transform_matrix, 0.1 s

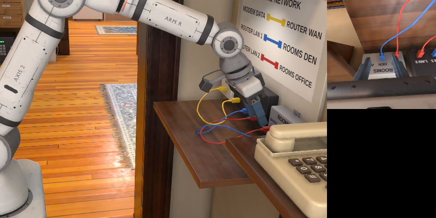R 697 -119 984, 48 -5 -88, 9 100 -1, 48. Camera 154 -910 1370, 32 87 -38, 94 -32 5
matrix: -0.874 0.092 0.477 0.697 0.078 0.996 -0.050 -0.119 -0.479 -0.007 -0.878 0.984; gripper: 0.048

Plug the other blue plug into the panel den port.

matrix: -0.880 0.084 0.468 0.670 0.071 0.996 -0.044 -0.117 -0.470 -0.006 -0.882 1.003; gripper: 0.051
